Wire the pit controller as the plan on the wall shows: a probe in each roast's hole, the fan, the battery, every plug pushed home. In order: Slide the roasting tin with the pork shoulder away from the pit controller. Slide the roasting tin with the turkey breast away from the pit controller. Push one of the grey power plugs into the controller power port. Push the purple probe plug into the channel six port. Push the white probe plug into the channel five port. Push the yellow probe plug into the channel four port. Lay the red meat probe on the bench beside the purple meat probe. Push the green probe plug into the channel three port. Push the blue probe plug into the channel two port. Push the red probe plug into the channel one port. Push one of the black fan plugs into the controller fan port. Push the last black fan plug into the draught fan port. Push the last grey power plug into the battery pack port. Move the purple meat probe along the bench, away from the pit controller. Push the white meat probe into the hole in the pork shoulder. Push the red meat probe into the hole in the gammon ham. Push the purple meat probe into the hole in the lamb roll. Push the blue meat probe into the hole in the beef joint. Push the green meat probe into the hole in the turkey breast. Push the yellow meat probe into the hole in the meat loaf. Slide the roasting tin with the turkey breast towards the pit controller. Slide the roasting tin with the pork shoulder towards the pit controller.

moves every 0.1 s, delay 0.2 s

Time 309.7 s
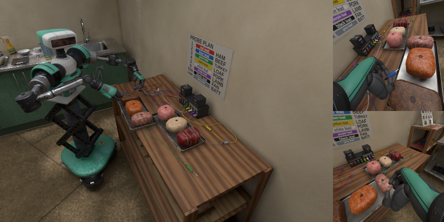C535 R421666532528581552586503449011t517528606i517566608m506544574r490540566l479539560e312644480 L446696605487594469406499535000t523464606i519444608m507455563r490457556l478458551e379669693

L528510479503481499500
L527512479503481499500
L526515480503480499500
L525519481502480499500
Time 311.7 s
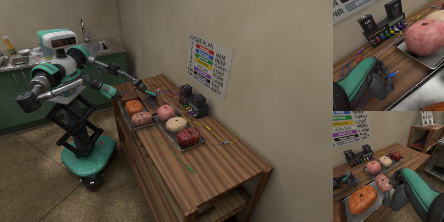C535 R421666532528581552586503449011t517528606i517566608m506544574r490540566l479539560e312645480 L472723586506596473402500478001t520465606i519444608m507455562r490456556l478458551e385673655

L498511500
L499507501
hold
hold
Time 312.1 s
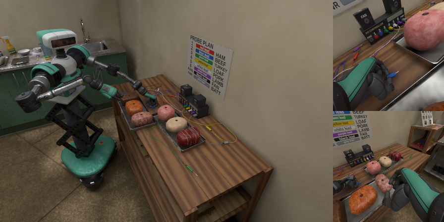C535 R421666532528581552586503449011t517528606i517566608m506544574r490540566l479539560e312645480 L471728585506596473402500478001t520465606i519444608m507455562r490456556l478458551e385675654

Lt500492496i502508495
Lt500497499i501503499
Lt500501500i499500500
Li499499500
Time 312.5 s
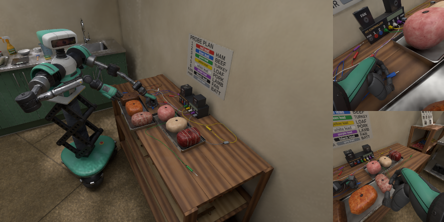C535 R421666532528581552586503449011t517528606i517566608m506544574r490540566l479539560e312645480 L471729586506596473402500478001t520465606i519444608m507455562r490456556l478458551e385675654

Lt500502500i500499500
Lt500503500i500498499
Lt499506500i499493499m500501502r500501501l500501501
Lt498508501i499490499m500501506r500502505
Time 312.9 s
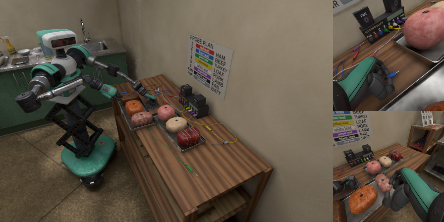C535 R421666532528581552586503449011t517528606i517566608m506544574r490540566l479539560e312645480 L472729586506596473402500478004t520467606i518442609m507455562r490456556l478458551e385675654

Lt498504500i499491499m500500507r500501504l501502505
Lt498500501i499494500m500500506r500502506l501501504
Li500501500m500500506r500500504l501502504
Lt499498500l501502503
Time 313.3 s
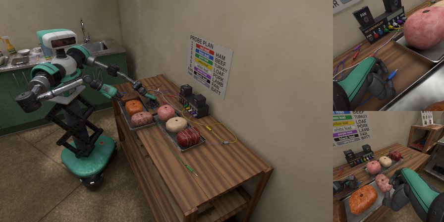C535 R421666532528581552586503449011t517528606i517566608m506544574r490540566l479539560e312645480 L472729586506596473402500478015t518474606i517432607m507456568r490458560l478460554e385675654

Lm500500503r500500502l500501503
L500499500l500500502
L500498500
Lr500501501l500499501
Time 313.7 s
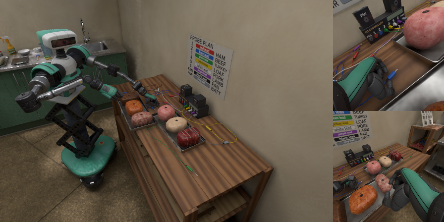C535 R421666532528581552586503449011t517528606i517566608m506544574r490540566l479539560e312645480 L472729586506596473402500478012t517472606i517434607m507456573r490459564l479462558e385675654

hold
Lr500501501
Lr500500501
L500499500499499500500
L500499500498496500500m500500501
L499500499497493500500
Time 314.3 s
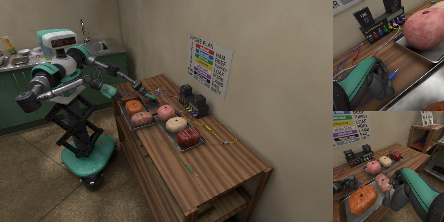C535 R421666532528581552586503449011t517528606i517566608m506544574r490540566l479539560e312645480 L472728586506596473402500478012t517472606i517434607m507456574r490460566l478461559e385674654

L498500498496489499500
L499500498495486499500
L499499498495484499500
L499500498495484500500
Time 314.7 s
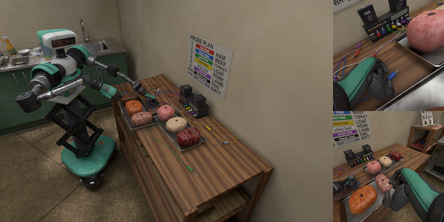C535 R421666532528581552586503449011t517528606i517566608m506544574r490540566l479539560e312645480 L471728585510595469406499466012t517472606i517434607m507456574r490460566l478461559e384676653

L498500498495485500500
L499501499495486500500
L499503499496490500500
L499504499498494500500
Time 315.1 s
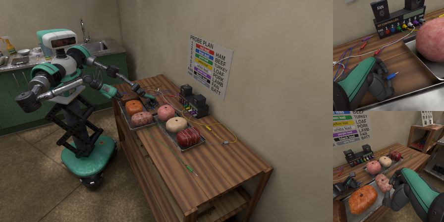C535 R421666532528581552586503449011t517528606i517566608m506544574r490540566l479539560e312645480 L471728584517592465415496447012t517472606i517434607m507456574r490460566l478461559e383677650

L499503498
Li500501501
hold
hold
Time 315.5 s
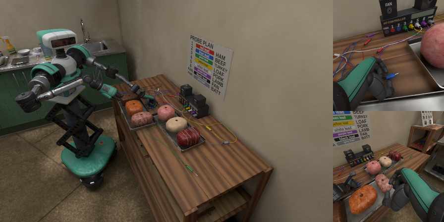C535 R421666532528581552586503449011t517528606i517566608m506544574r490540566l479539560e312645480 L471729584521591464420495441012t517472606i518434607m507456574r490460566l478461559e383677648

Lt500495500i500504501
hold
Li500504500
Li500504500
Li500504501
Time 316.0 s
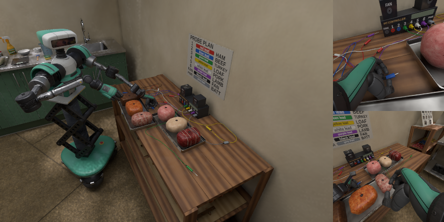C535 R421666532528581552586503449011t517528606i517566608m506544574r490540566l479539560e312645480 L471728584521591464420495441005t517467606i518438607m507456574r490460566l478461559e383677648

Lt500499500i500504501
Lt500497500i500504501
Lt501497499i501503499
Lt502488493i502511493m500500497r500500498l501500498
